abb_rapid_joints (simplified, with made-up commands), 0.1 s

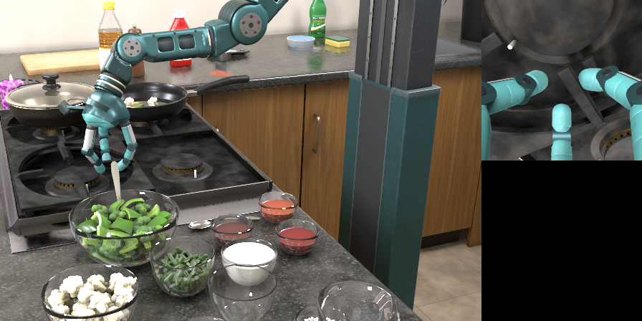R joints 5 38 50 21 -53 145, 641 -13 53, 0 0 -100, -92 -39 0, 32, tips 0 -23 153, 23 13 153, -20 12 152. Torso joints 845. Base. Camera 1029 1269 582, -45 -81 -37, -88 48 1
MoveAbsJ [4.6,37.8,50.4,21.4,-53.4,145.2], v10, fine, tool0;
g_MoveTo 31.7;
Set_thumb [0.0,-23.2,152.5];
Set_index [22.7,13.1,153.0];
Set_middle [-20.0,11.5,152.2];
Set_torso [845.0];
Set_base [0.0,0.0,0.0];

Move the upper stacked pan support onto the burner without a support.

MoveAbsJ [3.6,38.1,49.5,21.0,-52.7,146.2], v50, fine, tool0;
g_MoveTo 19.2;
Set_thumb [0.0,-23.3,152.5];
Set_index [19.9,12.1,152.3];
Set_middle [-20.6,12.0,152.8];
